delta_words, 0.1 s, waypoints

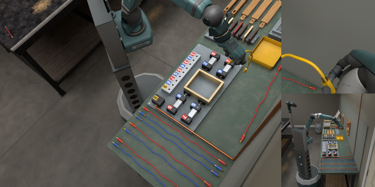R 256 861 592, 7 100 7, 62 1 -78, 2, tips 18 35 106, 19 58 107, 6 46 62. Base. Camera 2100, -14 87 48, 99 16 0

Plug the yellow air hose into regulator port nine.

R right 1 up 7 away 2 tipaway 0 close 2t504524483i504479485m500500499 B500500500
